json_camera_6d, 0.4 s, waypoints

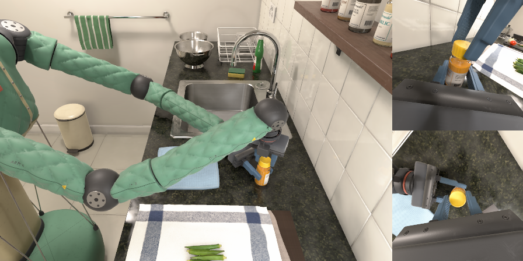R 221 93 868, 13 64 75, 87 28 -40, 38. L 223 140 899, 54 62 -57, -83 33 -44, 41. Camera 1603, -1 -81 -59
{"right": {"position": [0.221, 0.093, 0.868], "rotation": [0.467, -0.712, 0.524, 0.874, 0.282, -0.395], "gripper": 0.038}, "left": {"position": [0.223, 0.140, 0.899], "rotation": [0.087, -0.713, -0.696, -0.834, 0.329, -0.442], "gripper": 0.041}}

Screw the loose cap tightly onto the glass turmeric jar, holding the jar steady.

{"right": {"position": [0.221, 0.096, 0.869], "rotation": [0.481, -0.707, 0.518, 0.866, 0.292, -0.407], "gripper": 0.054}, "left": {"position": [0.224, 0.142, 0.901], "rotation": [0.091, -0.713, -0.695, -0.827, 0.335, -0.452], "gripper": 0.059}}
